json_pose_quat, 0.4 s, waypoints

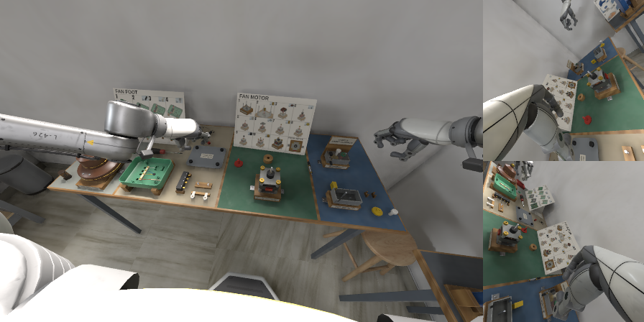R 538 -388 329, 27 -8 -96, 71 69 14, 12, tips 16 30 123, 18 71 124, 6 47 80, -11 43 71. L 532 227 278, 33 0 -94, -49 85 -18, 21, tips 15 -25 123, 17 -77 124, 6 -47 80, -11 -44 71. Base. Head 7 49. Camera 131 10 682, 65 8 -75, 13 -99 0
{"right": {"position": [0.538, -0.388, 0.329], "rotation": [0.138, 0.396, 0.907, 0.019], "gripper": 0.012, "thumb": [0.016, 0.030, 0.123], "index": [0.018, 0.071, 0.124], "middle": [0.006, 0.047, 0.080], "ring": [-0.011, 0.043, 0.071]}, "left": {"position": [0.532, 0.227, 0.278], "rotation": [0.160, -0.268, 0.949, -0.047], "gripper": 0.021, "thumb": [0.015, -0.025, 0.123], "index": [0.017, -0.077, 0.124], "middle": [0.006, -0.047, 0.080], "ring": [-0.011, -0.044, 0.071]}, "base": [0.000, 0.000, 0.000], "head": [0.129, 0.850]}

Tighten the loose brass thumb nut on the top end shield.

{"right": {"position": [0.538, -0.389, 0.328], "thumb": [0.017, 0.030, 0.123], "index": [0.018, 0.071, 0.123]}, "left": {"position": [0.535, 0.324, 0.291], "rotation": [0.141, -0.349, 0.926, -0.017], "thumb": [0.015, -0.024, 0.123], "index": [0.017, -0.076, 0.124], "ring": [-0.011, -0.044, 0.070]}}
